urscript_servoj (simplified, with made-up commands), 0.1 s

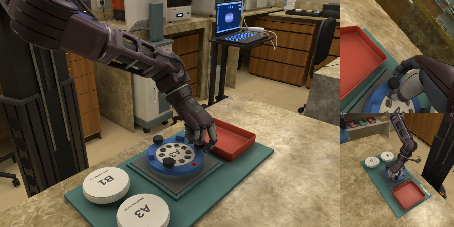R joints 78 36 -111 94 35 -62 98, 550 -140 67, -1 1 -100, 97 -25 -1, 32, tips 13 17 105, 20 62 106, 6 62 105, -8 34 55, -18 33 49. Torso joints 786. Base. Camera 699 -678 427, -34 82 -45, 92 39 0
servoj([1.3546, 0.6273, -1.9354, 1.6488, 0.6181, -1.0754, 1.7019])
rq_move(153)
set_thumb([0.013, 0.017, 0.105])
set_index([0.020, 0.062, 0.106])
set_middle([0.006, 0.062, 0.105])
set_ring([-0.008, 0.034, 0.055])
set_little([-0.018, 0.033, 0.049])
set_torso([0.786])
set_base([0.000, 0.000, 0.0000])

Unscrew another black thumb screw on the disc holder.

servoj([1.3724, 0.4859, -1.9548, 1.5469, 0.7645, -1.3515, 2.0783])
rq_move(154)
set_index([0.020, 0.062, 0.105])
set_ring([-0.009, 0.034, 0.056])
set_little([-0.018, 0.033, 0.050])
set_torso([0.785])
set_base([0.000, 0.000, -0.0002])
